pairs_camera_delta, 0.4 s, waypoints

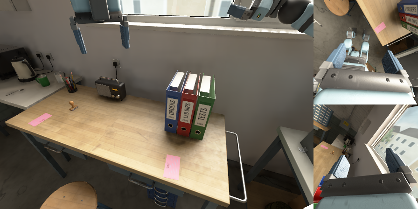R 283 -374 470, -88 -43 21, 44 -90 -2, 94. L -132 -153 349, 0 80 60, 90 -26 34, 94. Camera 696, 0 -80 -60

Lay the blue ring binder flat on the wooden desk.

R: position x=-8 y=-8 z=+163 rotation rx=-30.2 ry=-0.3 rz=+30.6 | L: position x=+0 y=+0 z=+0 rotation rx=-0.1 ry=+0.0 rz=+0.0
